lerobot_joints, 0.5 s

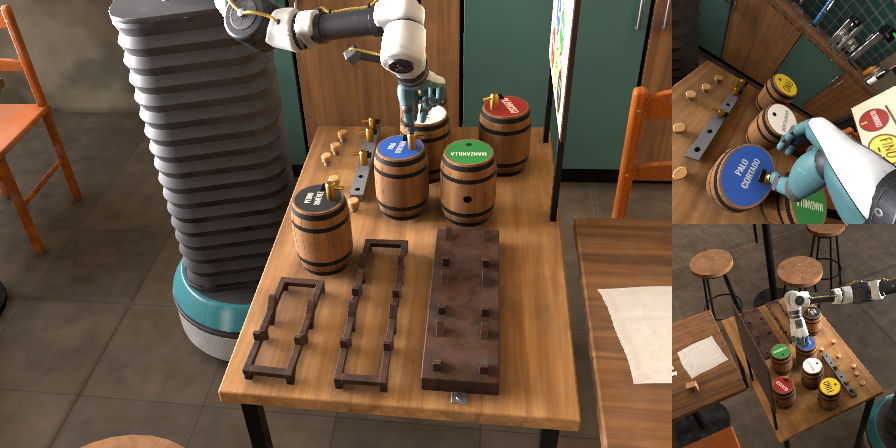R joints 33 50 58 76 -97 -83, 429 -536 198, -1 -3 -100, 44 90 -3, 33, tips 15 23 123, 24 71 125, 6 71 125, -10 41 66, -21 39 59. Torso joints 428. Base. Camera 235 -1785 918, 1 80 -60, 99 -8 -10
{"j1.pos": 33.2, "j2.pos": 50.5, "j3.pos": 57.7, "j4.pos": 76.4, "j5.pos": -97.4, "j6.pos": -83.4, "grip.pos": 34, "thumb_x.pos": 15.0, "thumb_y.pos": 23.1, "thumb_z.pos": 123.2, "index_x.pos": 23.5, "index_y.pos": 70.9, "index_z.pos": 125.4, "middle_x.pos": 6.0, "middle_y.pos": 71.2, "middle_z.pos": 125.1, "ring_x.pos": -9.8, "ring_y.pos": 40.7, "ring_z.pos": 66.3, "little_x.pos": -21.0, "little_y.pos": 39.4, "little_z.pos": 59.5, "t1.pos": 427.5, "forward.pos": 0.0, "left.pos": 0.0, "turn_left.pos": 0.0}

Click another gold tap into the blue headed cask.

{"j1.pos": 34.3, "j2.pos": 49.1, "j3.pos": 53.6, "j4.pos": 75.6, "j5.pos": -97.0, "j6.pos": -86.1, "grip.pos": 36, "thumb_x.pos": 15.1, "thumb_y.pos": 21.7, "thumb_z.pos": 125.1, "index_x.pos": 23.5, "index_y.pos": 70.8, "index_z.pos": 125.4, "middle_x.pos": 6.0, "middle_y.pos": 70.7, "middle_z.pos": 125.0, "ring_x.pos": -9.8, "ring_y.pos": 40.7, "ring_z.pos": 66.3, "little_x.pos": -20.8, "little_y.pos": 39.4, "little_z.pos": 59.6, "t1.pos": 426.5, "forward.pos": 0.0, "left.pos": 0.0, "turn_left.pos": 0.0}
